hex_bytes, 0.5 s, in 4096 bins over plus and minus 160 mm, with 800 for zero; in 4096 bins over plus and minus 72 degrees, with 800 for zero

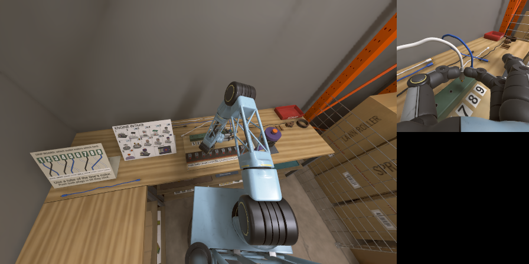R 232 895 705, 64 18 75, 76 0 -65, 5, tips 0 -17 158, 30 95 176, 0 12 161, -30 95 176. Base. Head 3 53. Camera 1005, 0 80 60, 100 0 0

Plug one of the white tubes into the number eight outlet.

8128028B3800800800FFF8007B68348007CE81980085B85A8007CE80C800800800800800
